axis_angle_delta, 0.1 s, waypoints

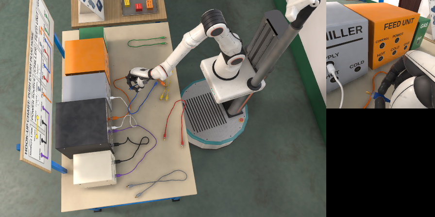R 652 -95 97, 44 20 -88, 40 -92 -1, 0, tips 24 52 155, 26 79 158, 9 64 89, -14 61 79, -31 60 72. Base. Camera 763 695 1683, -15 -35 -93, -94 33 3

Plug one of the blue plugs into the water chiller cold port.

position: 1.2 -0.8 -0.9; rotation: -0.10 0.02 -1.00 10.5; thumb: 0.5 2.1 -1.1; index: 0.5 -2.0 -1.2; middle: 0.0 0.0 0.0; ring: 0.0 0.0 0.0; little: 0.1 -0.1 0.1
base: 0.0 0.0 0.0
